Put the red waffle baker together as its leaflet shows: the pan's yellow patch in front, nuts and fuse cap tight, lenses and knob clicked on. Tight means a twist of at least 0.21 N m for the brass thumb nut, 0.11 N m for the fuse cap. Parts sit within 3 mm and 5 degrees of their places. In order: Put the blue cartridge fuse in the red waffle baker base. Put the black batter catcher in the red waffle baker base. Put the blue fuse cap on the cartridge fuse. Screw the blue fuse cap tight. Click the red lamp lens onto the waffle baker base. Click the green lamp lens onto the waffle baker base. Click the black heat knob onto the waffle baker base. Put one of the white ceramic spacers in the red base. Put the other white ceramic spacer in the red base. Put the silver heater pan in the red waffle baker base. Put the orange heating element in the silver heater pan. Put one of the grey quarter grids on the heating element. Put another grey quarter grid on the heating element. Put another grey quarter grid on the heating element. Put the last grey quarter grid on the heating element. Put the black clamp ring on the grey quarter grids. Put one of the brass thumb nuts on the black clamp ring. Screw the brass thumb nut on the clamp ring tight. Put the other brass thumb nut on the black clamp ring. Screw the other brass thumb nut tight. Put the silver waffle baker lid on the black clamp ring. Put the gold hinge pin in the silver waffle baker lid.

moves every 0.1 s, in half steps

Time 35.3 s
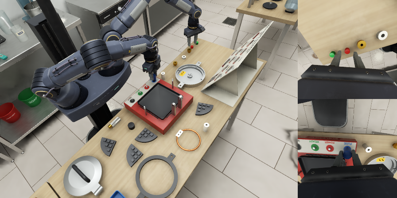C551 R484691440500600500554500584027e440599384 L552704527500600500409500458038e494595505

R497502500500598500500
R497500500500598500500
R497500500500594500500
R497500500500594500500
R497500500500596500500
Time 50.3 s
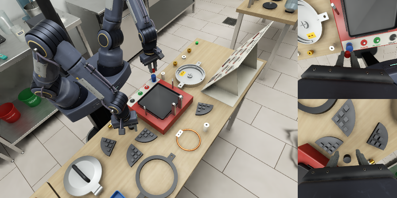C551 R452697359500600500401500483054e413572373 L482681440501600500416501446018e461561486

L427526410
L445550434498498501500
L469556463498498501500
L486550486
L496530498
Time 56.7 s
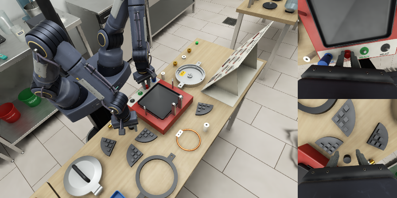C551 R452698358500600500401500483054e413573373 L473697428500600500417500445018e476568462

hold
L499500498
hold
hold
L499498498
L499494498
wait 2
L497498500
hold
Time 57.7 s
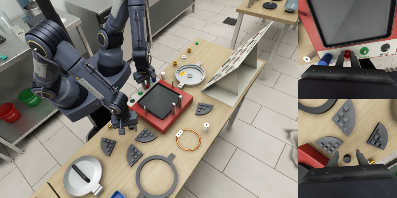C551 R452697359500600500401500483054e413572373 L473697428500600500417500445018e476568462

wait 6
L497498500500500500512
hold
hold
hold
hold
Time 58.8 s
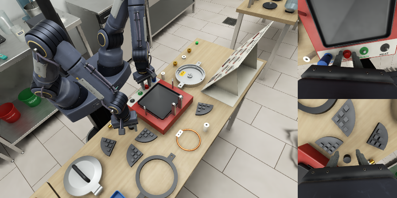C551 R452697359500600500401500483054e413572373 L473697428500600500417500445030e476568462

L498500501
hold
L498484501
L498464501
L507448512500498500500
L518438526
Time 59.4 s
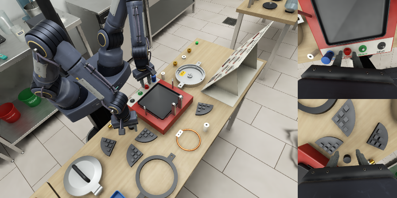C551 R452697358500600500401500483054e413572373 L474691429500600500417500444030e472565469

L541440552500494500500
L562446579500492500500
L579460601502490499500
L584476607502490499507
L585490609502490499500
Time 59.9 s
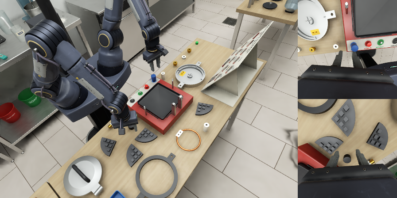C551 R452697359500600500401500483054e413572373 L490679449500600500421500439030e459561489

L585496609500490500500
L586500610500490500500
L585500609502490499500
L586500610503490500500
L588498612502488499500
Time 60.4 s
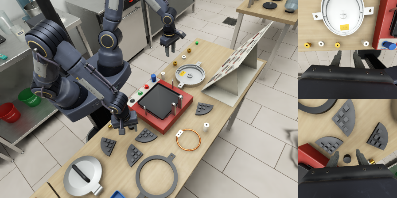C551 R452697359500600500401500483054e413572373 L513679477500600500427499431037e462563491

L585500609502488499500
L585498609502490499500
L584498607502490499500
L585498609502490499500
L584502607502490499500
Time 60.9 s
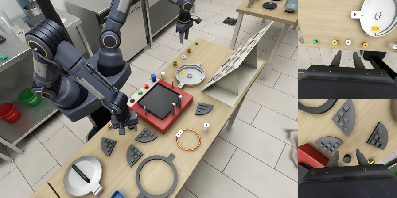C551 R452697359500600500401500483054e413572373 L534679503500600500434500425037e476571494

L584508607502490499500
L579530601502490499500
L574556594500490497500
L561580577500492497500
L549596563502494499500
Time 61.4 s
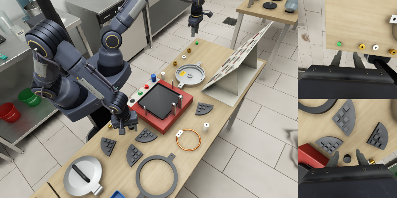C551 R453697359500600500401500483054e413572373 L557689531500600500441500419037e494593503

L532586541502496499500
L517560522
L506530508500498497500
L500510500
hold
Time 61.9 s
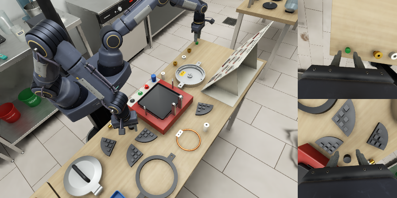C551 R452697359500600500401500483054e413572372 L562703537500600500443500418037e500607507

hold
hold
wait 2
L496496498
hold
hold
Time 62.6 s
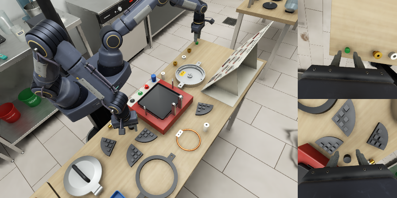C551 R452697359500600500401500483054e413572372 L562703537500600500443500418037e500606507

hold
L500512500
L502526499
L500534497
L499532498
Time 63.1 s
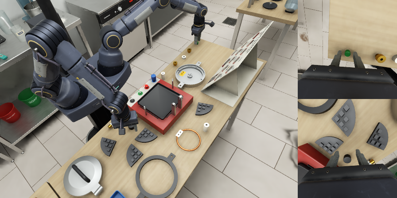C551 R453697359500600500401500483054e413572372 L563709537500600500443500418037e501609507

L497520500
L496506501
hold
L497496500500500500462
hold
